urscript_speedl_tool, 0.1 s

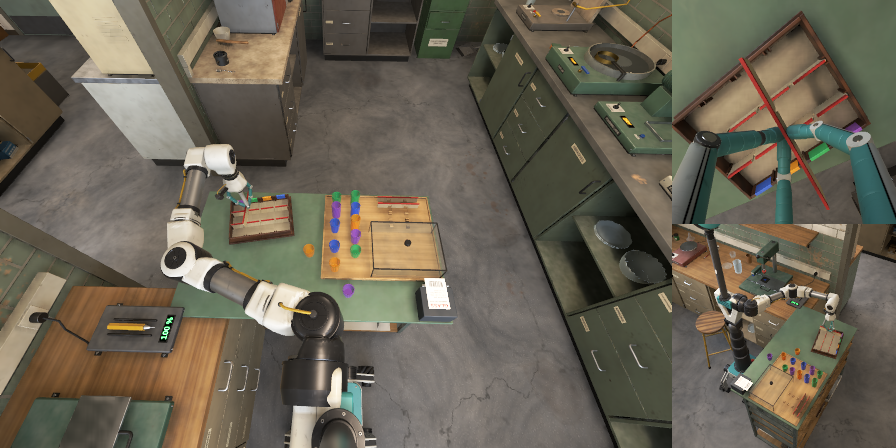R -368 916 655, 0 100 6, -53 -5 84, 0, tips 0 -4 199, 7 5 199, -4 3 199. Base. Head -88 58. Camera 1050, 0 85 52, 100 0 0

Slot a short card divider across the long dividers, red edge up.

speedl(in_tool([0.045, 0.024, 0.115, -0.01, 0.01, -0.15]), a=5)
rq_move(231)
set_thumb([0.000, 0.000, 0.000])
set_index([0.000, 0.000, 0.000])
set_middle([0.000, 0.000, 0.000])
set_base([0.000, 0.000, 0.00])
set_head([0.00, 0.00])
